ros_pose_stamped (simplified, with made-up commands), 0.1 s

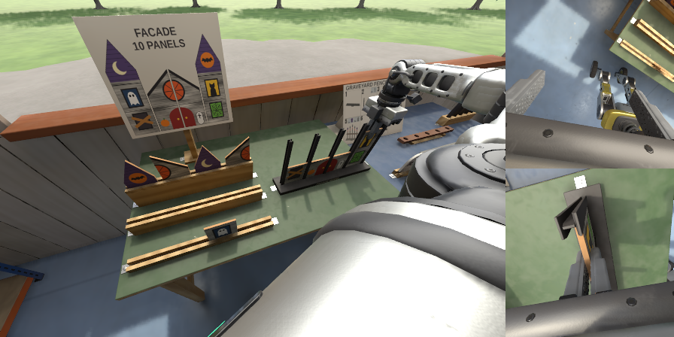R 259 -699 181, 0 0 -100, -95 32 0, 5. L 400 331 559, 0 0 -100, 0 -100 0, 110. Base. Head -37 47. Camera 103 -47 551, 55 -41 -73, -60 -80 0
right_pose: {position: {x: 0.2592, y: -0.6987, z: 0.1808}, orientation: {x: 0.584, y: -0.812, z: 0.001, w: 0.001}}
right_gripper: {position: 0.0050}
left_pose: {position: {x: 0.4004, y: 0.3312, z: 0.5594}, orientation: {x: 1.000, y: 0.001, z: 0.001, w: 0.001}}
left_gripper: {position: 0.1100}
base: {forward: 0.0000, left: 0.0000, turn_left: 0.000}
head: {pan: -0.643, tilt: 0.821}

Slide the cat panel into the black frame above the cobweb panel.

right_pose: {position: {x: 0.2593, y: -0.6987, z: 0.1801}, orientation: {x: 0.584, y: -0.812, z: 0.001, w: 0.002}}
right_gripper: {position: 0.0330}
left_pose: {position: {x: 0.4006, y: 0.3307, z: 0.5594}, orientation: {x: 1.000, y: 0.001, z: 0.001, w: 0.000}}
